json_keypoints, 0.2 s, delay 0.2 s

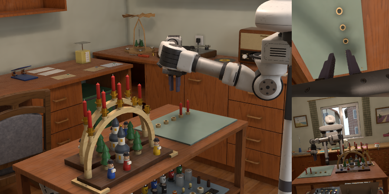R 740 -247 177, -1 0 -100, 98 -18 -1, 27. Base. Camera -143 1484 706, 50 -82 -28, -86 -51 -3
{"arm": {"points": [740.8, -247.6, 297.3, 716.7, -242.7, 177.5, 762.9, -251.4, 177.1]}, "base": [0.0, 0.0, 0.000]}

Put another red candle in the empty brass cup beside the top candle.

{"arm": {"points": [745.2, -317.3, 244.7, 721.7, -312.9, 124.8, 767.8, -321.6, 124.6]}, "base": [0.1, 0.0, 0.000]}
